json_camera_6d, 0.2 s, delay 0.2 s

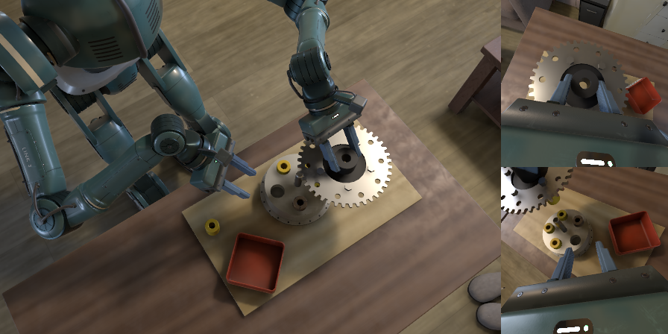R -9 33 968, 68 44 58, -25 89 -38, 42. L 192 -18 940, 40 79 46, -81 54 -23, 46. Base. Camera 1048, -1 -40 -92
{"right": {"position": [-0.009, 0.033, 0.968], "rotation": [0.687, -0.108, -0.718, -0.254, 0.890, -0.378], "gripper": 0.042}, "left": {"position": [0.192, -0.018, 0.940], "rotation": [0.429, 0.283, -0.858, -0.809, 0.543, -0.226], "gripper": 0.046}, "base": [0.000, 0.000, 0.000]}

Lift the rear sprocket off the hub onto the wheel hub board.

{"right": {"position": [0.038, -0.010, 0.988], "rotation": [0.688, -0.108, -0.718, -0.255, 0.890, -0.378], "gripper": 0.042}, "left": {"position": [0.276, -0.005, 0.980], "rotation": [0.425, 0.276, -0.862, -0.808, 0.545, -0.223], "gripper": 0.036}, "base": [0.000, 0.000, 0.000]}
